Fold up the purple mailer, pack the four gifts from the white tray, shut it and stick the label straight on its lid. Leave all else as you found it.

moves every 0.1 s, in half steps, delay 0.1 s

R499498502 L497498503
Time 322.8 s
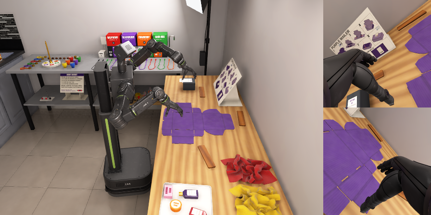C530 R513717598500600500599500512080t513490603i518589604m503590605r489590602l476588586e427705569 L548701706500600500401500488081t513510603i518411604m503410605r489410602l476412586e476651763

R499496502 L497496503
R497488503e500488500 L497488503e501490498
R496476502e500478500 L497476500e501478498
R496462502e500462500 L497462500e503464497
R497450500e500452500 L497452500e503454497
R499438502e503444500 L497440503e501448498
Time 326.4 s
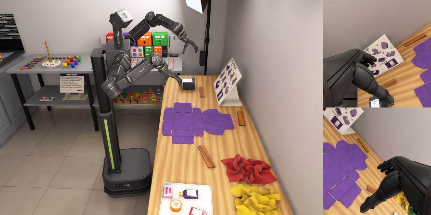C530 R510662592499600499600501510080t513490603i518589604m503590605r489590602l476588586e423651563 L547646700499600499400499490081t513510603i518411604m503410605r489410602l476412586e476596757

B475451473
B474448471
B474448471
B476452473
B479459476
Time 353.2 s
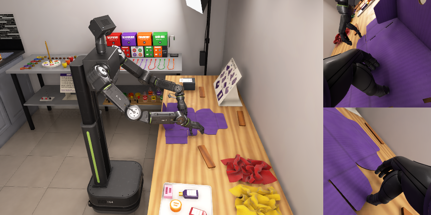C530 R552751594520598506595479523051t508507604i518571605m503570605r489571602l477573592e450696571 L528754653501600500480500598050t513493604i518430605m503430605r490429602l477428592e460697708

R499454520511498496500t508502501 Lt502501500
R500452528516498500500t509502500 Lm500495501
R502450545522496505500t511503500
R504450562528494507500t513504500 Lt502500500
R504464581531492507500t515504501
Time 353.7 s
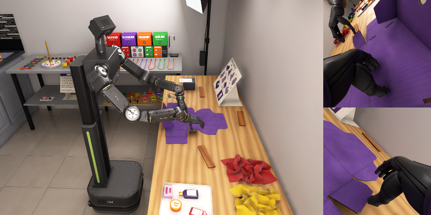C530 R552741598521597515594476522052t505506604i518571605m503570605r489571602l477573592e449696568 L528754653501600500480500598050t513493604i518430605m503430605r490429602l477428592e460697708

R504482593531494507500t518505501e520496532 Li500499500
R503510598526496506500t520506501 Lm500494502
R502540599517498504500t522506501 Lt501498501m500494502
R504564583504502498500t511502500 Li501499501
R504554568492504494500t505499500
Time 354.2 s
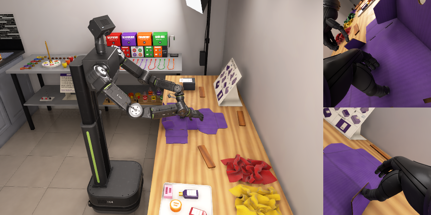C530 R552738615515594531595477523045t522512604i518571605m503570605r489571602l477573592e453694575 L528754653501600499480501598051t513493604i517430605m503429605r490429602l477428592e460697708

R500550551485504493500t499499500
R497546539484504495500t497498501 Lt498498500m499498501
R500532523t494497501 Lt499488499i500505499m500503500
R500518510t493497500 Lt500478497i500511499m500507499
Rt493498500 Lt500470494i499515498m500509499
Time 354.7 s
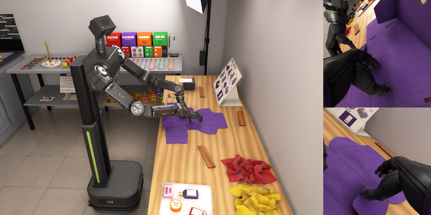C530 R553749625519595523594476522048t522510605i518571605m503570605r489571602l477573592e454697585 L528753653501600499480501598051t514492605i518431606m504427605r490429602l477428592e460697708

R500498497497500500500t494498500 Lt500475495i499510499
R499476482491502498500t494498500 Lt500490498i500504500m500503500
R498454465487504497500t495499500 Lt499517503i500497501m500500501r500506500l500503500
R496440445487504497500t495499500 Lt498524504i500489501m500493501r500501500l500499500
R495440429 Li500488501m500492501r500499500l500499500
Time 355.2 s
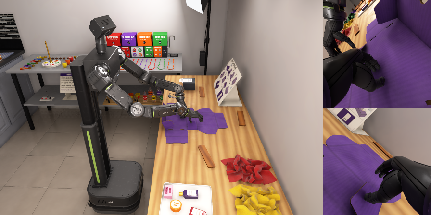C530 R553745622520596518595476522050t513508605i518571605m503570605r489571602l477573592e453697583 L528754653500600499480501598027t514477603i517438605m504435605r490431602l477429592e460698708

R496444417t499500500 Lt499516501i500487500m500492500r500497500
R494450413t501502499i500497500m500498500r500497500l500498500 Lt499516501i501487500m500493501
R475466407498502499500t502504499i500495500m500496500r500496500l500496500 Lt499516501
R452482407500504497500t502504500 Lt499516500i500493500
R427498405498506496500t501505500m500499500l500497500 Lt499514500i500502500m499496501
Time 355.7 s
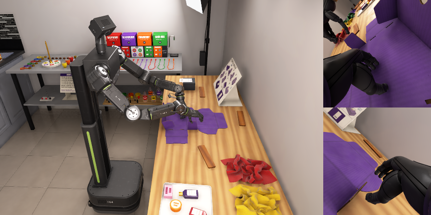C530 R550734604521597515595476521045t512510604i518568605m503568605r490568602l477570592e450696570 L528754653500600500480500598049t513488604i518423605m504429605r490429602l477427592e460697708

R415508405498506496500t501519497i500491499m500496499 Lt499513499i500506500
R409514403498506496500t500504500i500498500m500499500
R407518402498508496500t501514498i500492499m500495500e401496415 Li500505500
R407518402498508496500t500492502i500504501m500501501e401488419 Lt500502500i500506501
R409522406498508496500 Lt501499501
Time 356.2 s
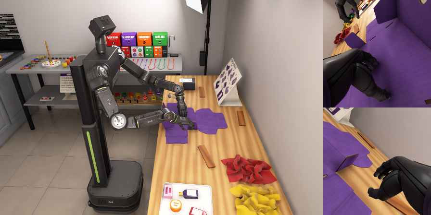C530 R533736583525596513595473517027t513522603i518560605m504564605r490567603l477568592e431699552 L528754653501600499480501598061t512501604i518425605m503429604r490429602l477427592e460698708

R422534421505506494500 Lt501497501i499507501
R441550439512506492500t500495500 Lt501495501m500497502
R464566465520506488500 Lt501494500i499508500
R481570482523506488500 Lt501492500i500509499
R492552494518504491500 Lt501492500
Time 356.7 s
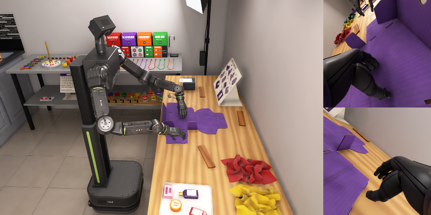C530 R520745570532593519593466510039t513513605i518565606m503566605r490567603l477568592e414697541 L528754653501600499480501598058t512499604i517428606m503429605r490429602l477427592e460697708

R498528499 Lt501492500i500507499
Lt501491500i500502500
Lt501491500i500496501
Lt501491500i500495501m500499502
Li500495500
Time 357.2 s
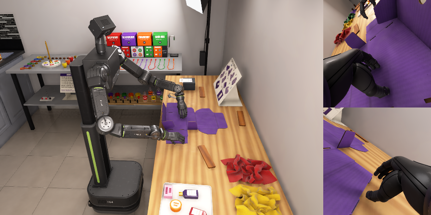C530 R519750569535591524592463507040t513513605i518565606m503566605r490567603l477568592e414697542 L528754653501600499480501598050t513494604i517434605m503428605r490429602l477427592e460697708

Re497508507 Lt501493500i500494500
Re491520518 Li500495500m500500501
Re486534533 Li500498500
Re483542543 Lt500495500i500501500m499500501
Re484544549
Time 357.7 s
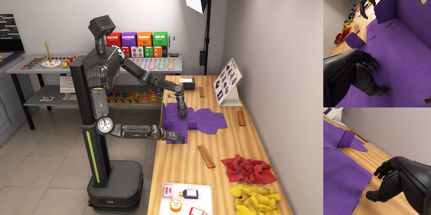C530 R519750569535591524593463507040t513513605i518565606m503566605r490567603l477568592e413700544 L528754653501600499480501598050t513490604i517428605m504428605r490429602l477427592e460697708

Lt500497500
Lt500497501m500501502
Lt500498501
R500500500
Lm500501501
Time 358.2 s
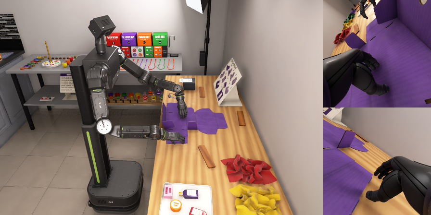C530 R519750569535591524593463507040t513513605i518565606m503566605r490567603l477568592e411705550 L528753653501600500480501598048t513490605i517429605m503429606r490429602l477427592e460698708

Lt500499500
R500500503
R502504507 L498518506t499499500
R504510514500498500500
R505510519 L498520506t499500500
R502508523
R502504523 L498522506t499500499
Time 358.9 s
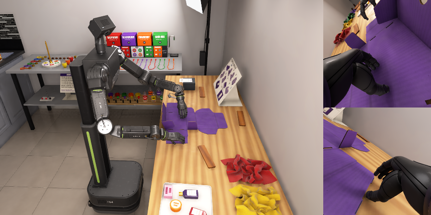C530 R520751571535591524592463507040t513513605i518565606m503566605r490567603l477568592e411705551 L528753653501600500480500598049t513491605i517429605m503429606r490429602l477427592e460697708

R501502521
R502500520 Lm500500501
hold
R501490514500498500500t507500501 Lt499499500
R501478514500496500500t510500501 Li500499500m500499501
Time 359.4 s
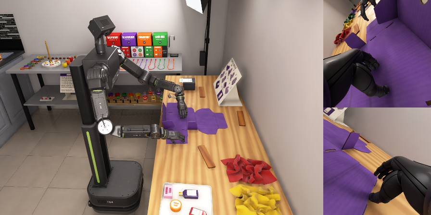C530 R520751573535591524592463508040t506512604i518565606m503566605r490567603l477568592e411707553 L528754653501600499480501598049t513492604i517430605m503430605r490429602l477427592e461697707

R502468517500486500500t512501501 L497520507t498499501
R501464521500474500500t514501501e516470464 Lm499498501
R501464524500464500500t515503501
R500466528500458500500t517504500
R499468533498456499500t517505500 Li501498501
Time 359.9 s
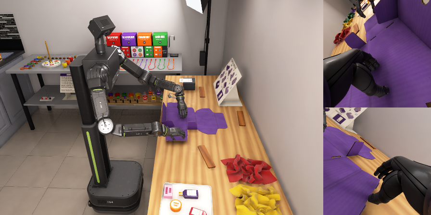C530 R520745576531591527590463523043t506509604i518565606m503566605r490567603l477568592e413703548 L528754653501600500480500598049t512493604i517431605m503431605r490429602l477427592e461697708

R500468538494456498500t517507500 Lm500496502
R499472543491456498500t517508499 Lt500497501i501497501
R499476548488456498500t517509499 Lt500497500m500495501
R498482550490458500500t518510499 Li501496500
R498486547492462501500t518511499 Lm500494501
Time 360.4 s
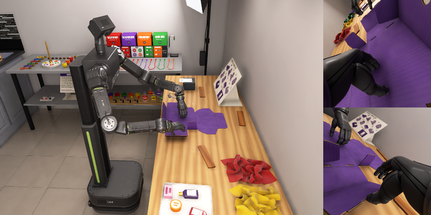C530 R519738582523593529578465552044t510509604i518565606m503566605r490567603l477568592e420697544 L528753653501600500480500598049t512493605i517431606m503431605r490429602l477427592e461697708

R498498524497484500500t517512499 Lt501497500
R500510497507510501500
R501522473513532500500t512508499
R503528458516542500500 Li501497500m500495501
R503534448514546501500t502498501 Lm500495501
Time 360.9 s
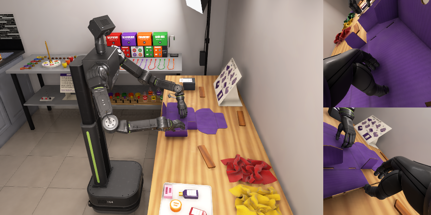C530 R519737582522593530577465553031t525522603i518565606m503566605r490567603l477568592e422696544 L528754653501600500480500598049t512492604i518429605m503430605r490429602l477427592e461697708

R503542443513546503500t499495502
R503552446510542500500t496494502 Lm500494501
R502560456507536501500t496495501 Lt501498500
R501548470503526500500t494496501
R500530484t492497500 Lt501498500
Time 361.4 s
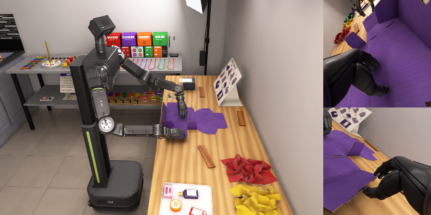C530 R520746572529591530589463526037t522515605i518565606m503566605r490567603l477568592e416699544 L528754653501600500480500598050t512492604i518429605m504430605r490429602l477427592e461697708

Rt492498500
hold
Li500498500
Lt501499501m500494502
hold
hold
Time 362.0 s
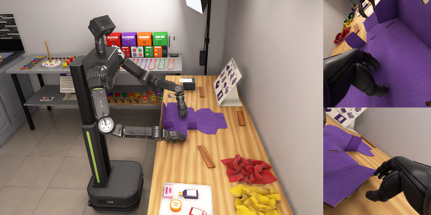C530 R520749570531591529590463522040t513513605i518565606m503566605r490567603l477568592e415700545 L528754653501600500480500598050t512492604i518429605m504430605r490429602l477427592e461697708

R501500498
hold
R503500500
Li500499500
R502502501 Lt502498500m499492501
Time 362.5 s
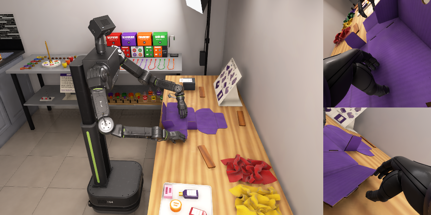C530 R520749570531591529590463522040t513513605i518565606m503566605r490567603l477568592e415700545 L528754653501600500480500598050t512492605i518428605m504430605r490429602l477427592e461697708

Li499500500
Lm499492502
R500498510
R496496530 Lm500492502
R494490549500494500500e498498499 L497518503i500501501m500491502
R494482555497480500500
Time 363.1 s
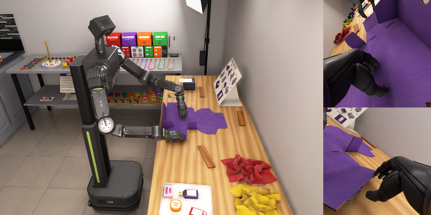C530 R519748572531591529590463522040t513513605i518565606m503566605r490567603l477568592e414700545 L528754653501600500480500598050t512492604i518428605m503430605r490429602l477427592e461697708

R497476552494466498500 L496516502
R496476553491454498500m501500501 Li500501500
R496480556490450500500m503500502 Lt502497500m500491501
R495482557487448503500m504499503
R495490557483448505500t500505500i500495500m504497503r500495500l500497500
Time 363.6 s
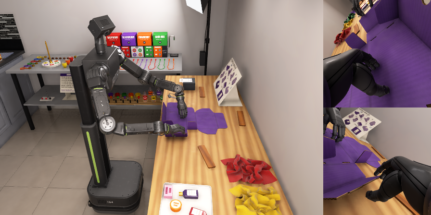C530 R519741580527591530581461544041t513513605i518565606m500568603r489567603l477568592e417698543 L528753653501600499480501598050t513492605i517430606m503429605r490429602l477427592e460697708

R493496556482450506500t500511500i500489500m503490502r500490500l500491500
R494502552479452506500t500512500i500487500m502488501r500487500l500489500 L497516503
R493504546478456508500t500510500i500493500m502488500r500494500l500490500 Lm500495501
R494508536478460508500t500504499i500494499m501487499r500494499l500496500
R495514522480468509500t499503499m501487499l500496500 Lt501500500
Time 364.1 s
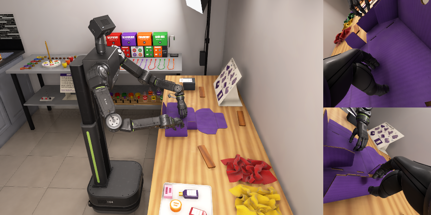C530 R518738590518595526564468570026t513524605i518556606m503569606r489555603l477558592e426695545 L528754653501600499480501598050t513490604i518428606m504427605r490429602l477427592e460697708

R496520512482474509500m501487499 Li500502499m499496501
R495524503484478507500t500501500m500490500 Lt501501500m499497501
R496528499484480507500t500503499i500492498m500502500 Li500503500
R497532497484480507500t501511497i499484496m500501499 Li500500501m499498502
R497530495484482507500t501514496i499479496m500501499r500498500l500498500 Lt501502501
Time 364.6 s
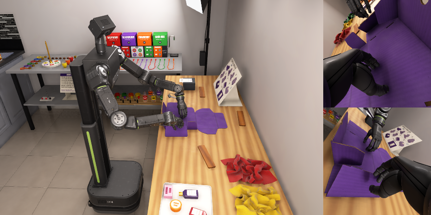C530 R517740593509598517549481585019t513528604i519564607m503556605r489552602l477554592e433694547 L528754653501600499480501598049t513490604i518430605m503427605r490429602l477427592e460697708

R500518497t502517494i499484496m500497499 Li500499500m500499502
Rm500497499r500498500 Li500497500
R500502503497498500500i500493498m500497499r500497500l500498500
Rt501499500i500497499m500500501l500498500 Lt500501500m500498501
Rt500493503i500500501m500503502r500497500l500497500
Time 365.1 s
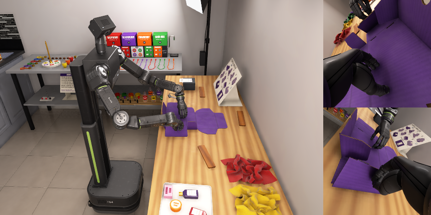C530 R517744592505599511544488589000t513540600i518546604m503553603r489549602l477551592e436693549 L528753653501600499480501598050t513492605i518429606m503429606r490429602l477427592e460697708

Rm500503502
hold
Rt501505499i499496499m500499500r500498500l500498500 Li500501500
Rt502514495i499491497m500497499
Rt502518492i499490495m500495498 Lm499498501
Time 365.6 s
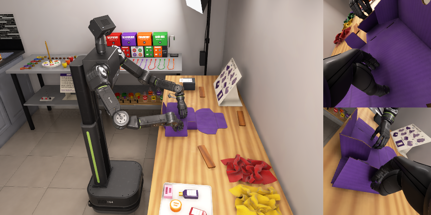C530 R517744592506599511544488589001t513535603i517545605m503553605r489547602l476548592e436693549 L528753653501600500480501598051t513492605i518429606m503429605r490429602l477427592e460697708

Rt502514494i500491496r500499500
Rt501504498i500495498m500500501r500499500l501499500
Rt501494502i501499500m500504502
Ri500499500
Rm500503501r500499500 Lm500499501
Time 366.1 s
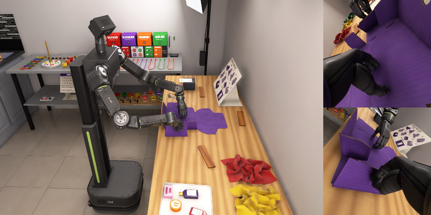C530 R517744592506599511544488589000t512537602i518545605m503550604r489545602l477547592e436693549 L528754653501600500480501598051t513492605i518429605m503429605r490429602l477427592e460697708

Rt500501500i500498500 Li500501499
Rt501510496i499494498m500499500
Rt502518492i499489495m500497499 Lt499500500
Rt502515494i499490496l500499500 Li500499500
Rt502504498i499496498m500501500 Li500499501
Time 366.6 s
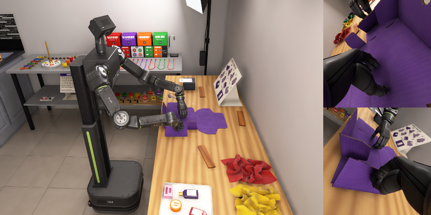C530 R517744592506599511544488589000t512539602i518544605m503550604r489544602l477546592e436693549 L528754653501600500480500598050t513492605i518430605m503429605r490429602l477427592e460697708

Rt501494502i499500500m500503501
Rr500499500
Ri500499500
Rt501499501m500502501
Rt502506498i500496498m500500501
Rt503515494i499491496m500498499 Lm500500501
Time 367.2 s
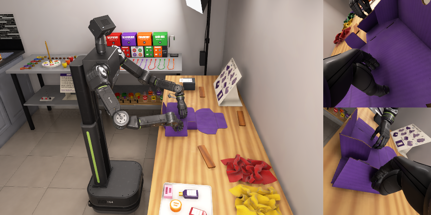C530 R517744592506599511544488589000t511536603i518544605m503550604r489543602l477545592e436693549 L528754653501600500480501598051t513492604i518429605m503429605r490429602l477427592e460697708

Rt503516493i499490496m500497499
Rt502505498i500495499m500501500
Rt502495501i500499500m500503501
Rl500499500 Li500501500
Rt501497501
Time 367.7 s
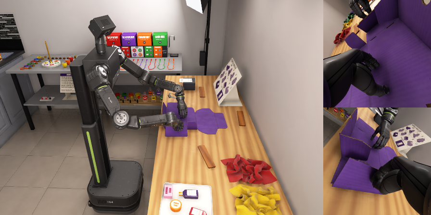C530 R517744592506599511544488589000t511538602i518544605m503549604r489543602l477545592e436693549 L528754653501600500480501598051t513492604i518429605m503429605r490429602l477427592e460697708

Rm500502501
Rt501502500i500498500 Lt499499500
Rt503511497i499493497m500499500
Rt504518492i499489495m500497499
Rt503511496i499493497m500499500 Lm500501502
Rt502500500i500498500m500502501r500499500
R501492506499496502500t501495501i499500500
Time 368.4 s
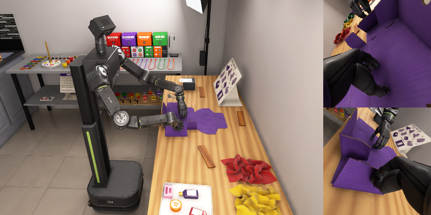C530 R517744592506599511544488589000t511541601i519542605m503548604r489543602l477545592e436693549 L528754653501600499480501598051t513492604i518429605m503429605r490429602l477427592e460697708

R501470514496490502500l500499500
R501448527493486502500
R501436540489488504500
R504436552488494506500t502501501i500499500 Lt499498500i500499500m500500501
R504442562488498506500
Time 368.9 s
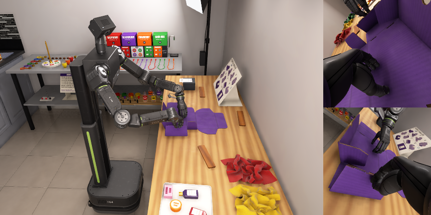C530 R517737595504600508538491592000t510536602i518543605m503549604r489542602l477544592e438691549 L528753653501600499480501598050t513493604i518430605m503429605r490429602l477427592e460697708

R505452571491500505500i500498499
R504462575492500504500t502496502i500499500
R503474572493500502500t502500502m500496501
R503482572496500502500t502501501
R503490557t501493500i500507500m500501500r500509500l500508500 Lm500501501
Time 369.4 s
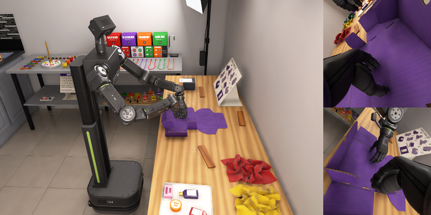C530 R517728609501600501538499593000t511535604i518543606m503550605r489542602l477544592e445689553 L528754653501600499480501598050t513492604i518429605m503429605r490429602l477427592e460697708

R501494524503500500500t501487500i501513500m500509500r500513500l500514500
R499496494t501481500i501517500m500514500r500517500l500515500
R497496472504500498500t500485500i499515500m500513500r501511500l500511500 Lm500502501
R497496462507500498500r500510500l500509500 Li500501500
R498494455508500496500l500507499
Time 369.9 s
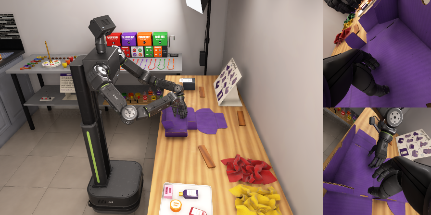C530 R518726613501600501538498593027t513519605i519559606m503560606r489558602l477558592e447689555 L528754653501600499480501598050t513492604i518429605m503428605r490429602l477427592e460697708

R497488449511500496500
R497480446512500494500
R497466449515500494500l500501500 Lm501502501
R499446460516500493500
R499440476515500494500 Lt498498501
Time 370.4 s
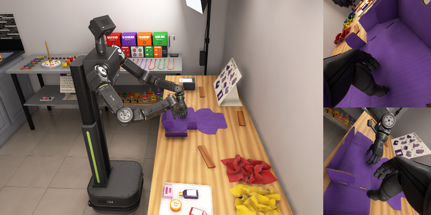C530 R517723603504599509538490592035t512516605i517563606m503563605r489564602l477565591e441688548 L528754653501600499480501598050t513492604i518429605m503429605r490429602l477427592e460697708

R499454489 Lm500503501
hold
Lt498498500
hold
hold
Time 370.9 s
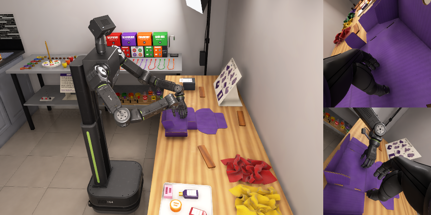C530 R517715600507598516537483591035t512515605i517563606m503563605r489564602l477565592e440686545 L528753653501600500480500598050t513492605i518430605m503429605r490429602l477427592e460697708

Li500499500
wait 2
R499500504
hold
Lt498497499
hold
Lm501502500
hold
R500504490503498500500 Li500501500
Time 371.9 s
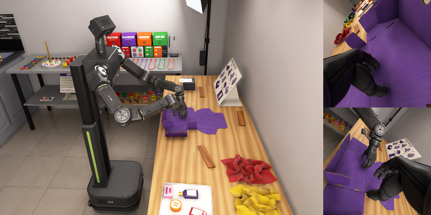C530 R517715600507599516537483591035t512515605i517563606m503563605r489564602l477565592e440686545 L528754653501600499480501598051t513492604i518429605m503429605r490429602l477427592e460697708

R499518460508494496500
R498534429514488496500 Lm500503501
R496554407521484494500e479506488
R497572405523484493500e488502493 Lt498497501m500504501
R498590423522484492500e502508507
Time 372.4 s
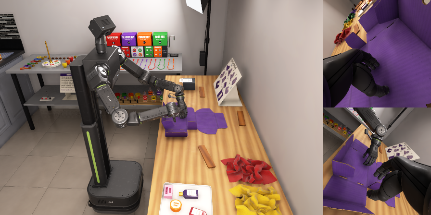C530 R516721589508597525530474592035t512515605i517563606m503563605r489564602l477565592e437687544 L528754653501600499480501598051t513492604i518429605m503429605r490429602l477427592e460697708

R498598455519488492500e515510520 Li500502500
R499594492509492495500e521514528
R501582518501496498500t500505500i500494500m500495500r500496500l500495500e519514531 Li500501500
R501570534494498501500t500511500m500490500r500490500l500489500
R503554538489500504500t500511500i500493500m500489500r500489500l500489500
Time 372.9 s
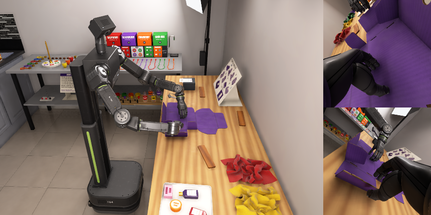C530 R516739583509593535523464590030t512517605i517560606m503561605r489562602l477563592e439689547 L528753653501600500480500598050t512492605i518430605m503429605r490429602l477427592e460697708

R504534534483500505500t500505500i500493500m500495500r500495500l500495500
R502514530481502505500i500497499r500496500l500497500 Li500499500
R501502527478502505500t501511497i500492498m500497499r500494500l500495500
R501498527478502505500t502522492i500489496m500494498
R501496527478502505500t503527488i500487495m500492497
